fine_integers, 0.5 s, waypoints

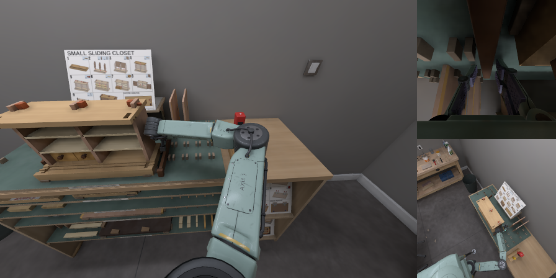R 884 180 46, 71 1 -71, -1 100 0, 38. Base. Camera 243 -5 510, 80 -4 -60, -6 -100 0
88370,18034,4550,-54,23550,78,3811,0,0,0

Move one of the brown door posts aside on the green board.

88379,18030,4554,-56,23527,83,11,-1,16,0
